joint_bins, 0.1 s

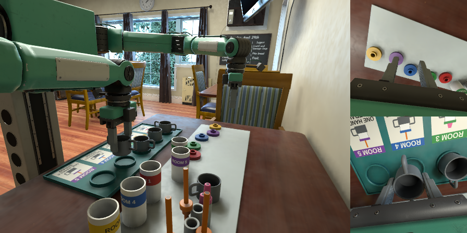R joints 78 35 -96 121 -105 84 88, 441 -93 77, 0 0 -100, 0 100 0, 56. L joints 89 35 -93 73 90 -86 -133, 716 251 158, 0 0 -100, 15 -99 0, 42. Torso joints 603. Base. Camera 791 -539 326, -36 89 -28, 93 38 2

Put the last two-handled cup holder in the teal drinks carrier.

128 128 128 128 128 128 128 111 128 128 128 128 128 128 128 97 128 128 128 128
